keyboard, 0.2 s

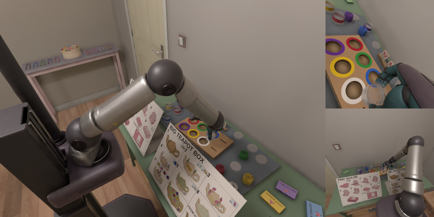R 214 705 640, 0 100 0, 39 0 92, 42, tips 15 18 124, 24 75 125, 6 75 125, -10 42 56, -22 42 51. Base. Camera 816, -4 62 78, 100 7 0

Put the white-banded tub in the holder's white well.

> a14 f17 w10 q1 x15
